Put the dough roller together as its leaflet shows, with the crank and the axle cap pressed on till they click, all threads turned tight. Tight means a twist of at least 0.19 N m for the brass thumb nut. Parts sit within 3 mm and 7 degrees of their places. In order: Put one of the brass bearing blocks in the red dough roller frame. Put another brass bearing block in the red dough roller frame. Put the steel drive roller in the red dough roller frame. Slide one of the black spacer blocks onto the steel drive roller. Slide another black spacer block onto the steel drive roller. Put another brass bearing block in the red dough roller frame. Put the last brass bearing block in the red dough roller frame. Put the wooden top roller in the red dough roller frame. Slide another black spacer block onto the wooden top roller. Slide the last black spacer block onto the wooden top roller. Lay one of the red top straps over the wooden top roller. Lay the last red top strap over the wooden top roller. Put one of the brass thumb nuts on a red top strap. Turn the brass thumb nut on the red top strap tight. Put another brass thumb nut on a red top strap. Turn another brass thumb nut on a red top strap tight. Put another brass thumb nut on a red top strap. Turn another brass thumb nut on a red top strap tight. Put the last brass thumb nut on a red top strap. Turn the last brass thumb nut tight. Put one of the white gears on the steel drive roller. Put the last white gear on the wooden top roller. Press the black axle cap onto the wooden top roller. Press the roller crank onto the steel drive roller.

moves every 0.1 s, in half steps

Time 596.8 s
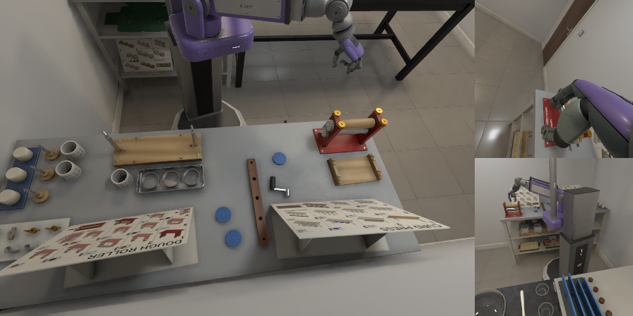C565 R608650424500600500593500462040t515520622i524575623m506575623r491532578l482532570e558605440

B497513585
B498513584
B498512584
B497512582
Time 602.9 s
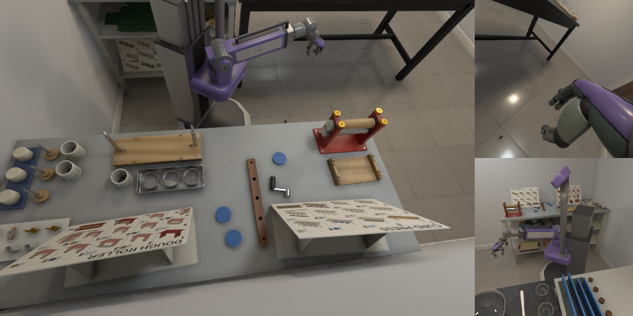C565 R627736545500600500595500531040t515520622i524575623m506575623r491532578l482532570e578690525

R498542500e500544500
R498542498e500544500
R498540498e500542500
R500536498e502538500
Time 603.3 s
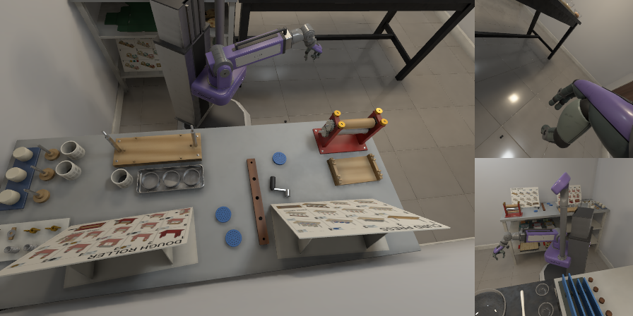C565 R627745545500600500595500531040t515520622i524575623m506575623r491532578l482532570e578699525

R500530500e500532500
R500522500e502526502
R498516500e500520502
R498508498
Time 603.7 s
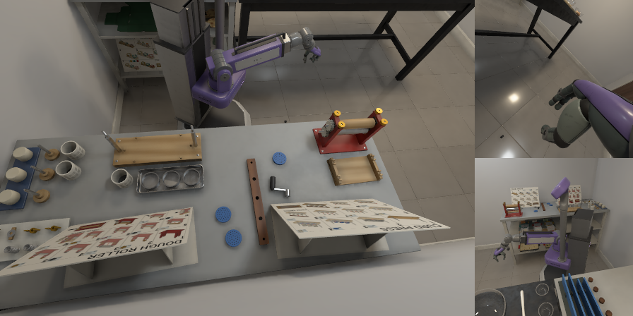C565 R627750545500600500595500531040t515520622i524575623m506575623r491532578l482532570e578705526

hold
hold
hold
hold
R498504500
